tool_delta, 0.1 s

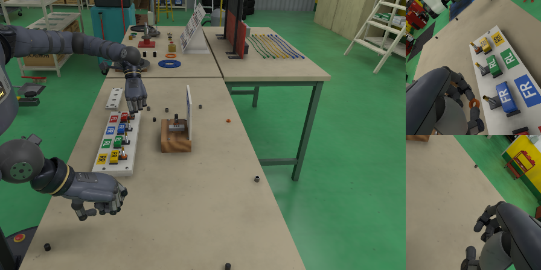R -196 497 472, 6 100 2, 87 -6 48, 15, tips 17 26 106, 17 68 108, 7 44 74, -10 40 66, -21 39 59. L -241 542 1002, 2 100 -5, -24 5 97, 5, tips 18 -33 106, 18 -60 109, 6 -45 63, -10 -42 56, -22 -41 51. Base. Camera 621, 2 52 85, 100 -3 0

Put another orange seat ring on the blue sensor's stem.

R500500500500500500499t500499501i500500500m500500500r500500500l500500500 L510489504501500501495t500497498i501506497m500500500r500500500l501501501 B500500500
